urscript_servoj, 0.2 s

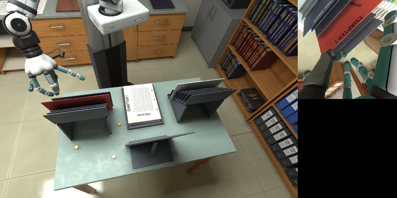R joints 57 27 101 33 42 -54, 463 -457 420, 44 -1 -90, 80 -44 40, 18, tips 0 -17 147, 113 -37 129, 10 14 147, -10 14 147, -111 -36 131. Torso joints 897. Base. Camera 990 -401 978, -43 37 -82, 56 83 8
servoj([1.0013, 0.4699, 1.7546, 0.5803, 0.7365, -0.9413])
rq_move(226)
set_thumb([0.000, -0.017, 0.147])
set_index([0.113, -0.037, 0.129])
set_middle([0.010, 0.014, 0.147])
set_ring([-0.010, 0.014, 0.147])
set_little([-0.111, -0.036, 0.131])
set_torso([0.897])
set_base([0.000, 0.000, 0.0000])

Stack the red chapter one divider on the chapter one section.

servoj([1.0042, 0.4992, 1.7838, 0.6140, 0.6881, -0.9915])
set_thumb([0.000, -0.018, 0.146])
set_index([0.112, -0.036, 0.130])
set_little([-0.114, -0.037, 0.128])
set_base([0.000, 0.000, 0.0002])
